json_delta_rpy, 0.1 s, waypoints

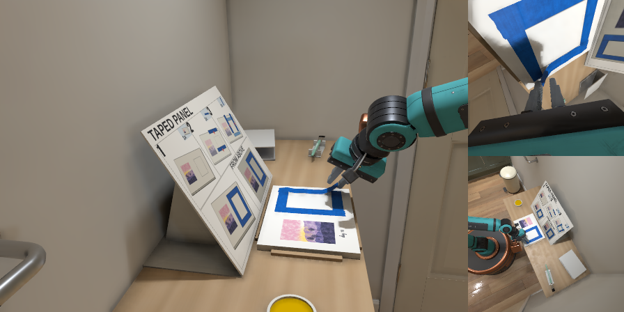R 540 78 48, 61 -15 -78, 70 56 44, 16. Camera 94 714 409, 75 -56 -36, -61 -79 -6

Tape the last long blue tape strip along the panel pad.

{"arm": {"position": {"x": -5.3, "y": -3.5, "z": 0.0}, "rotation": {"roll": -0.1, "pitch": 0.0, "yaw": 0.0}}}
